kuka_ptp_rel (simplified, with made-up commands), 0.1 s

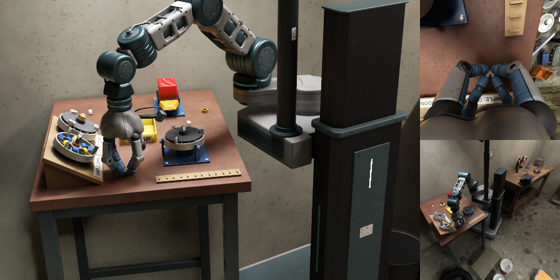R joints -65 -40 41 76 0 63 -3, 7 605 20, 0 0 -100, -31 95 0, 15, tips 0 -16 157, 16 0 157, 0 18 157, -17 0 157. Torso joints 544. Base. Camera -1363 1110 714, 81 -44 -40, -49 -87 -3

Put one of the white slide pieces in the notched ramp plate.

GRIP(0.6)
